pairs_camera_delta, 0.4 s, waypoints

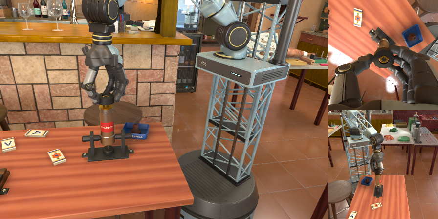R -203 -48 816, -6 90 44, 64 -30 71, 53, tips 0 -38 175, 30 26 177, 0 38 179, -30 25 177. Camera 570, 6 -90 -43

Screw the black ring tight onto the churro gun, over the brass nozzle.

position x=-1 y=+10 z=+5 grip=-15 thumb thumb_x=+0 thumb_y=+12 thumb_z=-3 index index_x=+0 index_y=-2 index_z=-1 middle middle_x=+0 middle_y=-16 middle_z=-4 ring ring_x=+0 ring_y=-2 ring_z=-1
